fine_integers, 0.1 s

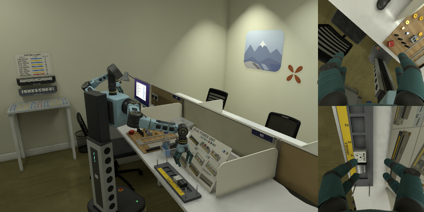R 80 -694 889, 0 -3 -100, 94 -35 1, 56, tips 18 -36 131, 19 36 131, -19 36 131, -19 -36 131. L 308 321 1127, 0 1 -100, 34 -94 -1, 112, tips 19 66 131, 19 -66 131, -19 -66 131, -19 66 131. Base. Camera -986 -1552 1672, 68 68 -28, 70 -71 -2
7968,-69360,88881,25617,17716,-312,5581,1848,-3616,13097,1857,3584,13084,-1857,3595,13091,-1857,-3570,13080,30839,32149,112696,-30862,-5439,-52,11170,1857,6609,13105,1857,-6607,13105,-1857,-6607,13105,-1857,6612,13102,0,0,0

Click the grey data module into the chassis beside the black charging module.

14360,-64740,93880,25718,17639,-379,5614,1848,-3602,13105,1857,3621,13086,-1857,3640,13096,-1857,-3601,13083,30847,32148,112699,-30872,-5441,-52,11170,1857,6610,13104,1857,-6607,13105,-1857,-6607,13105,-1857,6614,13101,-15,4,1
